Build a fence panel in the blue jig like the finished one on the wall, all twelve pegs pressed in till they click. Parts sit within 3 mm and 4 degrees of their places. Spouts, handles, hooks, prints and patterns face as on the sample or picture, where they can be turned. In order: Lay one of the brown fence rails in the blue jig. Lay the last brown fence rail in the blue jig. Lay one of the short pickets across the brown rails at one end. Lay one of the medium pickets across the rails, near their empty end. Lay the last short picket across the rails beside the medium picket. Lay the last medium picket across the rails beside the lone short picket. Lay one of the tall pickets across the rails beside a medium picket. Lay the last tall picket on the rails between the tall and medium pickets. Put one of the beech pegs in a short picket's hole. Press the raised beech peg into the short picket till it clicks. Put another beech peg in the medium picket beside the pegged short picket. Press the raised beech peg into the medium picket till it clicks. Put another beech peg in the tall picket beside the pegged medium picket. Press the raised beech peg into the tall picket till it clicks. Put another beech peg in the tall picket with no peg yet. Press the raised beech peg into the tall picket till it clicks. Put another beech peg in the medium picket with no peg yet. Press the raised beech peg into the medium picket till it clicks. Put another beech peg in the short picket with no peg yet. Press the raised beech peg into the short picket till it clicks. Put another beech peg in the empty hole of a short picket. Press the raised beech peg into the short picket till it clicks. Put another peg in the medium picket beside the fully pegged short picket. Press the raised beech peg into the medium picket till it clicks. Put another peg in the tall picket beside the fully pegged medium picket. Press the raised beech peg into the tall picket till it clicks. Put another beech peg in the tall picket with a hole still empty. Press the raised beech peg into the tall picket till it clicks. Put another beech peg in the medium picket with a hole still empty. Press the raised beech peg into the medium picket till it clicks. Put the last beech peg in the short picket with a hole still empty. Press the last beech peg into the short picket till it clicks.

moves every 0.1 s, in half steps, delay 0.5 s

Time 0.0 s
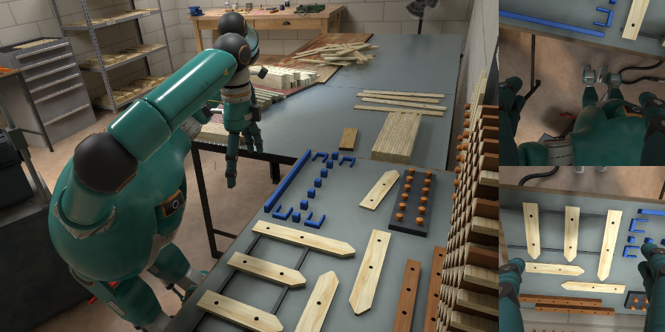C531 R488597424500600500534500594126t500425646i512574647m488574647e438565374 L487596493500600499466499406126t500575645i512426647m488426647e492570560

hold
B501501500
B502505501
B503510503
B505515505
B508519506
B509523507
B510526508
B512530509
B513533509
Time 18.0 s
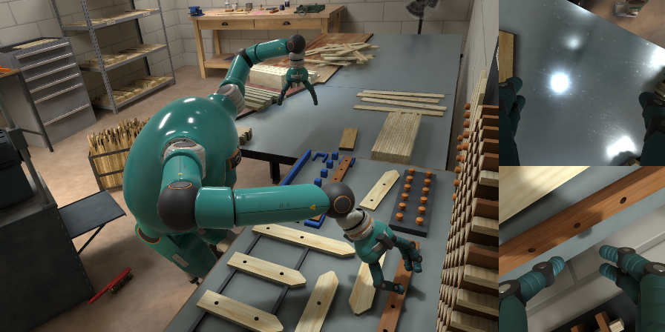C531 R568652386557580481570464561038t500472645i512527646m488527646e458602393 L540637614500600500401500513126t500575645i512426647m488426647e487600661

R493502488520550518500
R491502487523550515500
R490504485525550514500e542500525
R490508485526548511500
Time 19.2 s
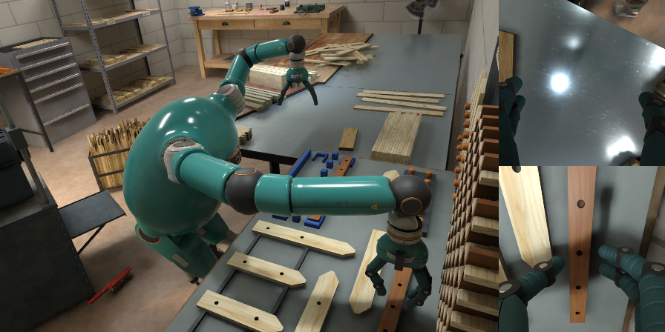C531 R561655378501600497588498453038t500472646i512527647m488527647e490604405 L540637614500600500401500513126t500575645i512426647m488426647e487600661

hold
R499514498
R497528499502500499500
R497532499
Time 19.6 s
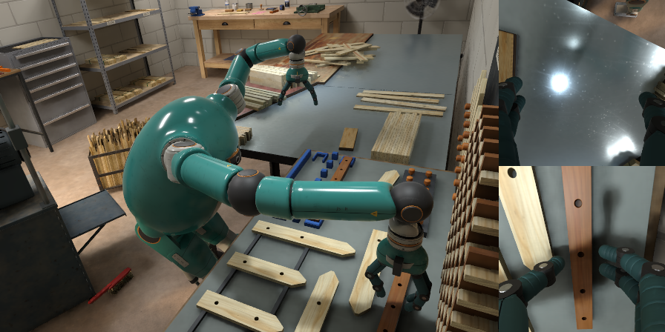C531 R561656378501600499586499449038t500472646i512527647m488527647e491605405 L540637614500600500401500513126t500575645i512426647m488426647e487600661

R499526498t500505500i500495500m500495500
R500516500
Rt500505500i500494500m500495500
Rt500505500i500494500m500495500
Rt500502499i500498499m500498499
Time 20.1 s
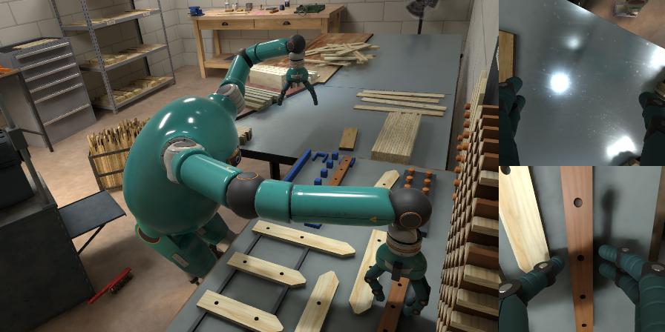C531 R560660378501600500586499449038t500472646i512527647m488527647e490607404 L540637614500600500401500513126t500575645i512426647m488426647e487600661

Rt500510496i500492497m500493497
Rt500519492i500486494m500487495
R500498500t500523490i500482493m500483494
R500486500i500483494
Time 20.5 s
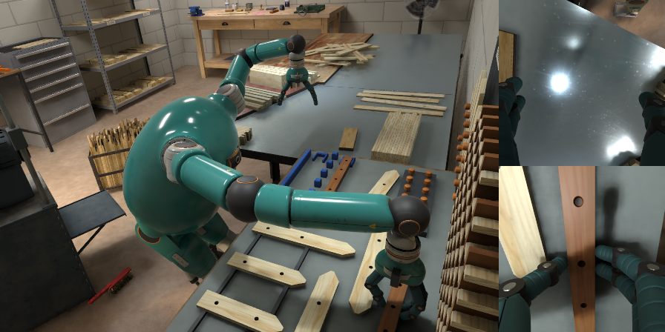C531 R560663378501600500586499449029t500476646i512522647m488523647e490608404 L540637614500600500401500513126t500575645i512426647m488426647e487600661

R499470503i500482494
R495452519
R490442540
R482452569e462466485
R475470591e454472481
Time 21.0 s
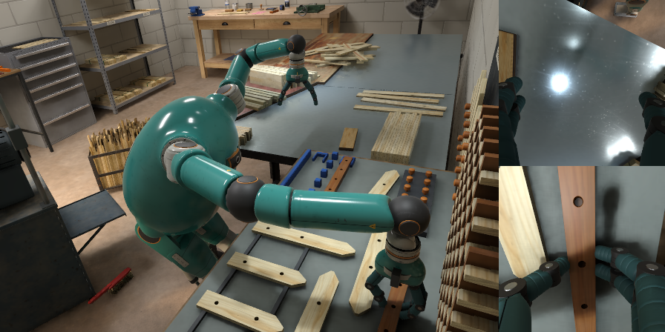C531 R560663378501600500586499449024t500479645i512520646m488520646e490608404 L540637614500600500401500513126t500575645i512426647m488426647e487600661

R471488601502498499500e459482482
R470496606
R471498608
R472500605
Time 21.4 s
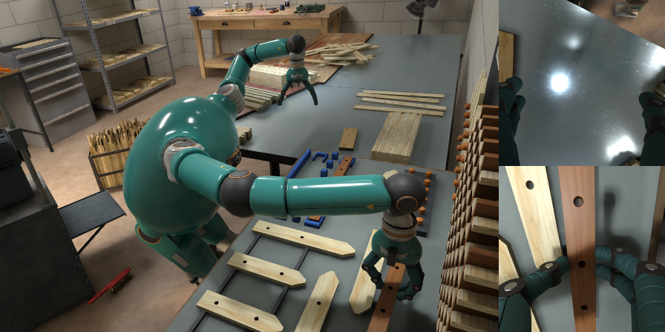C531 R559652384501600500586499449024t500479644i512520646m488520646e487604403 L540637614500600500401500513126t500575645i512426647m488426647e487600661

R472500605503498501500
R472500605
R473498607502498499500e510486509
R473500607
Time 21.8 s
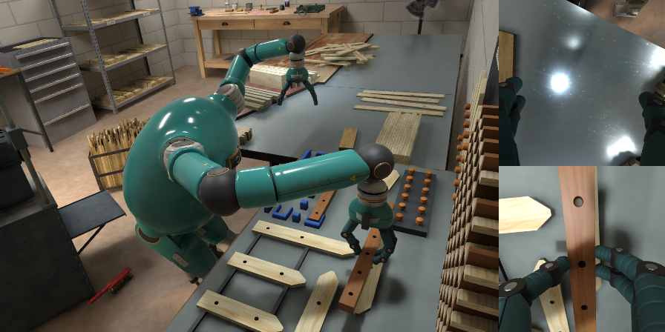C531 R552650406502600500586498450024t500479644i512520646m488520646e478600399 L540637614500600500401500513126t500575645i512426647m488426647e487600661

R473500607
R470500606503498501500
R471498603
R471498603e541488529
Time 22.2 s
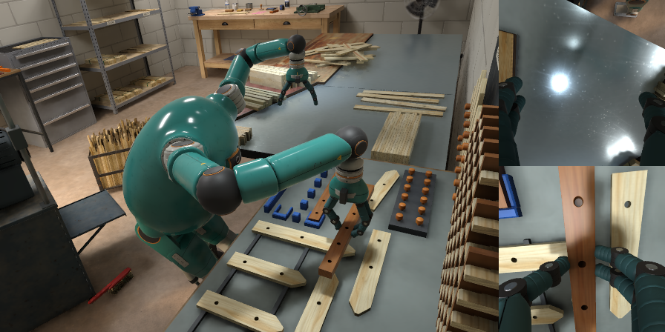C531 R546650429502600500587499451024t500479644i512520646m488520646e477599399 L540637614500600500401500513126t500575645i512426647m488426647e487600661

R472500605502498499500e544480537
R472500605
R471500603503498501500
R472500605
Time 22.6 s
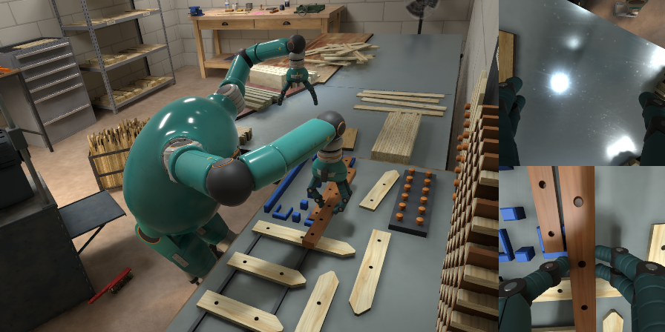C531 R540650452502600500588498452024t500479644i512520646m488520646e482596402 L540637614500600500401500513126t500575645i512426647m488426647e487600661

R473506603
R474510594
R479516568502498499500
R489518538
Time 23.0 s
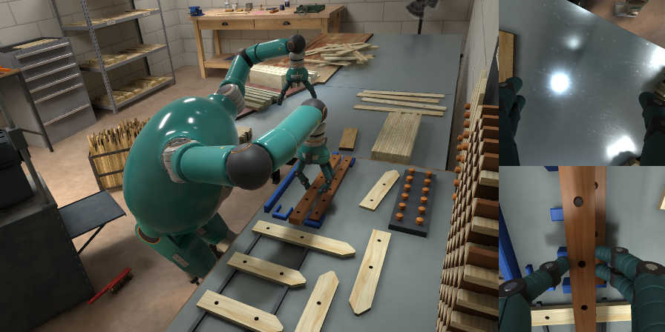C531 R534650475502600500588498453024t500479644i512520646m488520646e492593410 L540637614500600500401500513126t500575645i512426647m488426647e487600661

R495512515
hold
R502500499
hold
